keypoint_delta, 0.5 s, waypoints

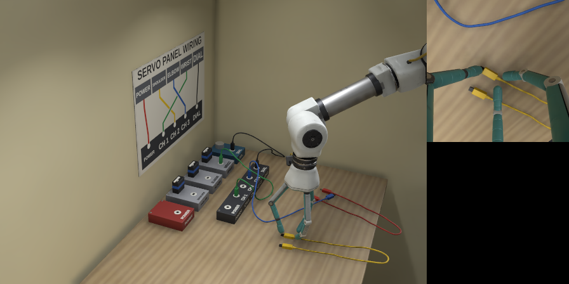R 223 805 1062, -2 100 0, 97 2 -26, 31, tips 0 -35 200, 13 8 199, -13 7 199. Base. Camera 1587, 0 46 89, 100 -1 0

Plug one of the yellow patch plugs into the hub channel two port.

R499512499496499503504499498t500500500i500500500m500500500 B500500500
